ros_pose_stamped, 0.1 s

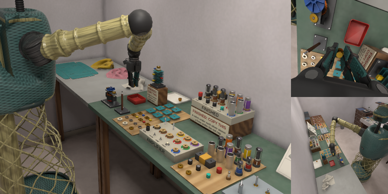R 636 -182 159, -1 1 -100, 100 -2 -1, 19. Base. Camera -321 -1737 819, 52 77 -38, 83 -55 2
pose: {position: {x: 0.6357, y: -0.1818, z: 0.1592}, orientation: {x: -0.713, y: -0.701, z: 0.001, w: 0.007}}
gripper: {position: 0.0185}
base: {forward: 0.0000, left: 0.0000, turn_left: 0.000}

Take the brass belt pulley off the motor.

pose: {position: {x: 0.6674, y: -0.2158, z: 0.1469}, orientation: {x: -0.713, y: -0.701, z: 0.001, w: 0.003}}
gripper: {position: 0.0068}
